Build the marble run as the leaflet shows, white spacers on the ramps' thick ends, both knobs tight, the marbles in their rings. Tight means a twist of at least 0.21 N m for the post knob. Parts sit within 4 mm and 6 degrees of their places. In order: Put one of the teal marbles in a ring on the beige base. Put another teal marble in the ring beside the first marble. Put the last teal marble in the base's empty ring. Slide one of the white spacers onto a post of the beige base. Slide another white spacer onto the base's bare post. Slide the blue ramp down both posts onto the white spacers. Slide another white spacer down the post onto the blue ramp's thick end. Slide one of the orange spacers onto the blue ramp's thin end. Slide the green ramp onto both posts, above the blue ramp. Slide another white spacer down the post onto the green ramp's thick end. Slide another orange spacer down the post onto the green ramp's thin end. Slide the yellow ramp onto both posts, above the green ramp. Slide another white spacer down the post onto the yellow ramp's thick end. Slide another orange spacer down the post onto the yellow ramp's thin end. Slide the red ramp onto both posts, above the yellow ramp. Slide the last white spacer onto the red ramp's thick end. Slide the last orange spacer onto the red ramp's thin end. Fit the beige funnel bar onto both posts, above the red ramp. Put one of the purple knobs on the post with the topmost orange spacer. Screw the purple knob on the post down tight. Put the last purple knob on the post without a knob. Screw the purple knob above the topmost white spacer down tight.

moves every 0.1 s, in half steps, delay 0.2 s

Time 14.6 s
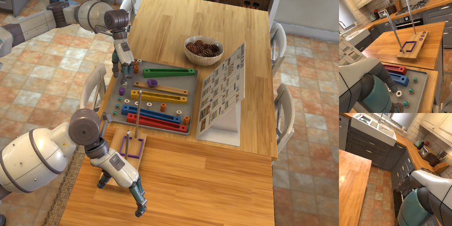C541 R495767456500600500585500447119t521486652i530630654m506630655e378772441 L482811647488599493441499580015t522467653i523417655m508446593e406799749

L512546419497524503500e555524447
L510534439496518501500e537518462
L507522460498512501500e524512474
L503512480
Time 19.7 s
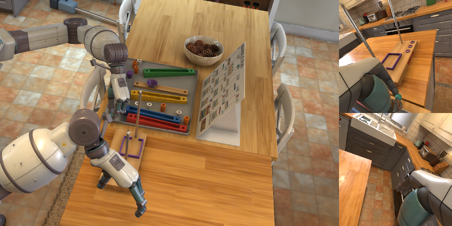C541 R495767456500600500585500447119t521486652i530630654m506630655e379772441 L478822603482597486438500579003t521458653i524425655m508445586e425805730

L477492396493462504500m500500497e544488437
L476494395495460504500e548486428
L476494395493460504500t501493498m500499498e548488422
L476494395492462502500e548494413
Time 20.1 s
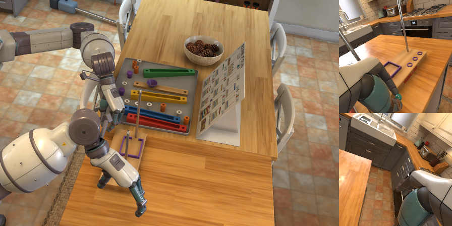C541 R495767456500600500585500447119t521486652i530630654m506630655e378771441 L473820581483596477419500559002t521458653i524426655m509445583e434802717

L478494396492462500500e546494408
L476494395492462500500e545492396
L475494393492462502500e544490383
L481492397492462502500e538490385
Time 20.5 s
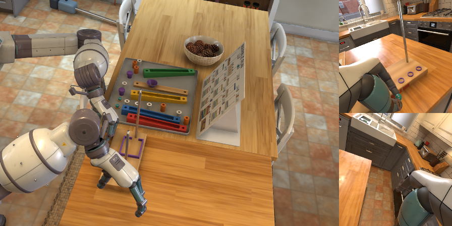C541 R495767456500600500585500447119t521486652i530630654m506630655e378772441 L469819559488594468406500535002t521458653i524426655m509444582e444801698

L494496406494460502500e532492387
L519498428494462500500e522494402
L547500455494464500500e512496434
L560500479494470500500e506498463
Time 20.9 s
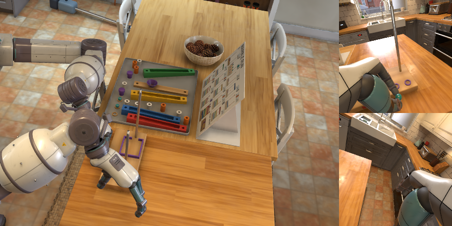C541 R495767456500600500585500447119t521486652i530630654m506630655e378772441 L468818540496592461400500509002t521458653i524426655m509444582e451799675

L554500491496478499500
L534502496498488499500
L516500498499494498500
L504500499499498498500t501496499i501504499
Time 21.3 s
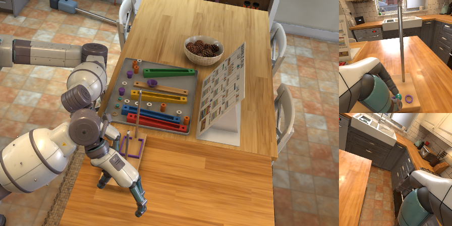C541 R495767456500600500585500447119t521486652i530630654m506630655e378772441 L479818537502591458400499493002t521458653i524426655m509444582e452799670

Lm500501501
Lm500501502
Lt500496499i500504499m500501503
hold
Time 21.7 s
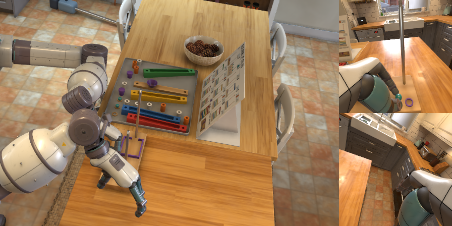C541 R495767456500600500585500447119t521486652i530630654m506630655e378772441 L479818537503591458400500492002t521458653i524426655m509445583e452799669

hold
L499508484
L499518469
L498526463
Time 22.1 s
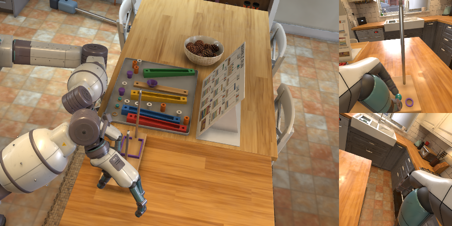C541 R495767456500600500585500447119t521486652i530630654m506630655e378772441 L479819535503591458400500492002t521458653i524425655m509446585e452800669

L499526467
L499524482e500508485
L498520494e499508498
L500512500e500502500
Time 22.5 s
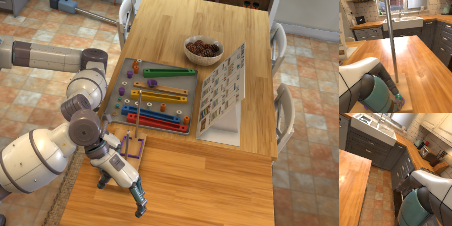C541 R495767456500600500585500447119t521486652i530630654m506630655e378771441 L479823529503591458400500492002t521458653i524425655m509446585e452802663

hold
hold
hold
Lt500498500i500502500
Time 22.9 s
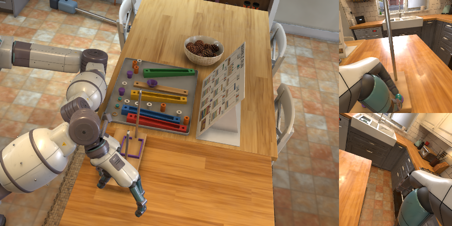C541 R495767456500600500585500447119t521486652i530630654m506630655e378772441 L479825529503591458400500492002t521458653i524425655m509446585e452802663

Lt500499500i500501500
Lt500501500i500499500
hold
Lt500501500i500499500
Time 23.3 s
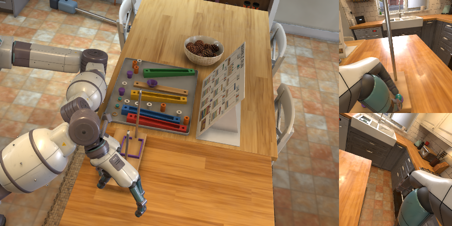C541 R495767456500600500585500447119t521486652i530630654m506630655e378772441 L479825529503591458400500492003t521459654i524425655m509446585e452802663

Lt500502500i500498500
Lt500506500i499495500
Lm500500503
Lm500499504
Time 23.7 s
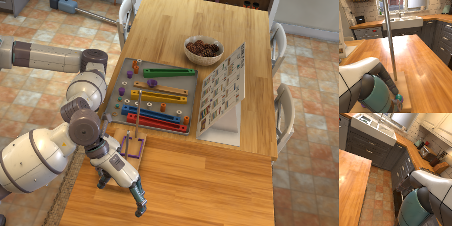C541 R495767456500600500585500447119t521486652i530630654m506630655e378772441 L479825529503591458400500492010t521463654i523421655m509446585e452802663

Lt501501500m500499504
Lm500500503
Lm500500503
L499486504
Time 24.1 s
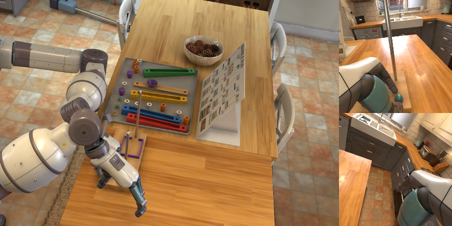C541 R495767456500600500585500447119t521486652i530630654m506630655e378772441 L479825529503591458400500492013t521465653i523419655m509445590e452802663

L498464509m500500502
L500450529
L501454556502500501500e497472547
L504468586504498501500m500500501e492478573
L505484605506498500500e487486591
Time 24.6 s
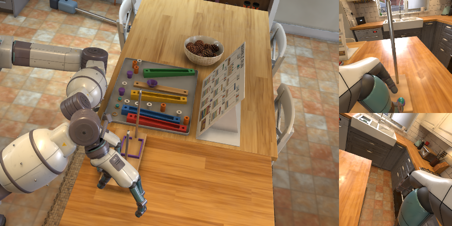C541 R495767456500600500585500447119t521486652i530630654m506630655e378772441 L479818533503591458400500492013t522465654i523419655m509445592e452799668

L506498615507498502500e481498599
L506498617509500502500e475498603
L506496615509500502500e470496600
L504498615509500502500e466496599
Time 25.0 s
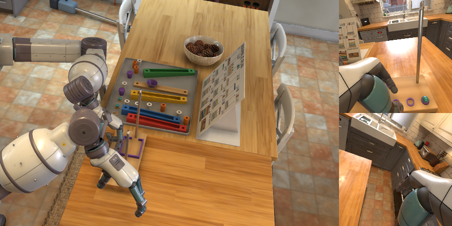C541 R495767456500600500585500447119t521486652i530630654m506630655e378772441 L480815555504592461400500490013t522465654i523419655m509445593e448797687

L504498615507498502500e461496596
L506498615507498502500e457496598
L506496615507498502500e452494595
L506498615509498502500e448494594
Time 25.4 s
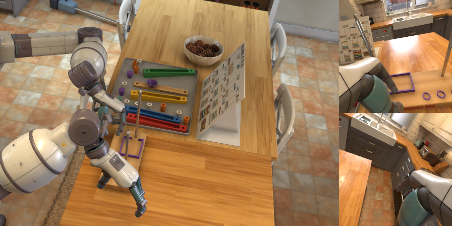C541 R495767456500600500585500447119t521486652i530630654m506630655e378772441 L481814578504594466401500490013t522465654i523419655m509445593e440796708

L506496615509500502500e443494591
L506498615507500502500e438496589
L506498615507498502500e435496585
L506498615507498502500e433492578
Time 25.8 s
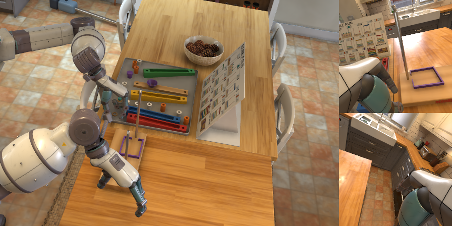C541 R495767456500600500585500447119t521486652i530630654m506630655e378772441 L482814602503596471401500489013t522465654i523419655m509445593e428796727

L506496615509498502500
L504496615
L504496615506498500500
L504498615509498502500e425492563
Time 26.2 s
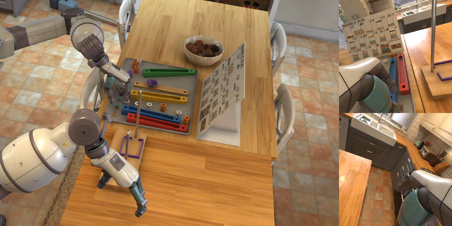C541 R495767456500600500585500447119t521486652i530630654m506630655e378771441 L483813626503597476401500488013t522465654i523419655m509445593e414795743

L504510601509498502500e432492553
L504530580507498502500
L502546551506500500500
L502548522504500501500
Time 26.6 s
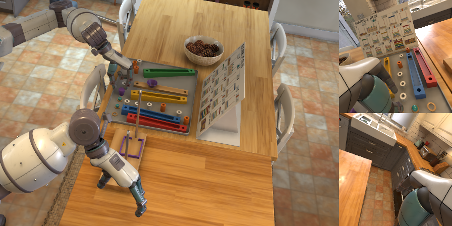C541 R495767456500600500585500447119t521486652i530630654m506630655e378772441 L483815650502598480401500487013t522465654i523419655m509445593e399794754

L501536504
hold
hold
hold
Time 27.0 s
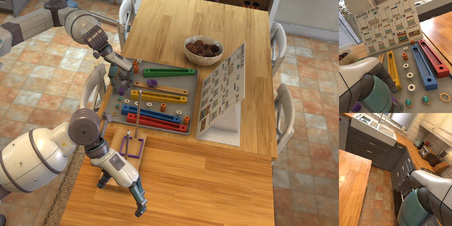C541 R495767456500600500585500447119t521486652i530630654m506630655e378772441 L484823653502598482401500487013t522465654i523419655m509445593e397797755

hold
hold
L499516490
L499532482
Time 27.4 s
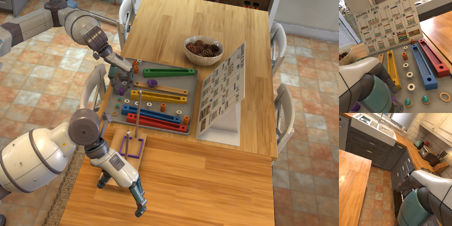C541 R495767456500600500585500447119t521486652i530630654m506630655e378771441 L484823653502598482401500487013t522465654i523419655m509445593e397797755

L498542480
L500538485
L499530490
L500524494e500502500
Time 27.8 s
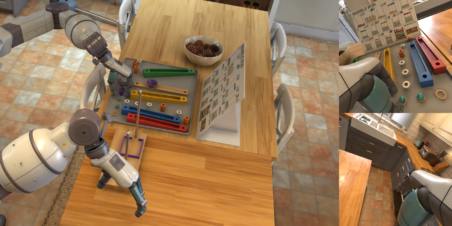C541 R495767456500600500585500447119t521486652i530630654m506630655e378772441 L484830649502598482401500487013t522465654i523419655m509445593e398800754

L499514496
hold
hold
hold
